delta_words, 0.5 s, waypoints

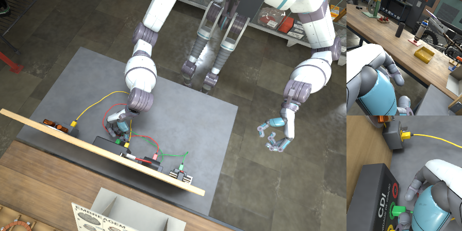R -185 867 187, -2 72 -69, -82 39 43, 14, tips 24 34 133, 26 83 136, 8 54 95. L 449 747 162, -73 57 -37, -45 0 90, 12, tips 24 -36 134, 26 -81 135, 8 -54 93. Camera 935, 8 94 34, 100 -8 0

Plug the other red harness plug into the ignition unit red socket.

R right 16 up 25 away 67 tipnear 4 ccw 16 tipleft 10 open 1t500500500i500500500m501500498 L right 0t500501499m500500501
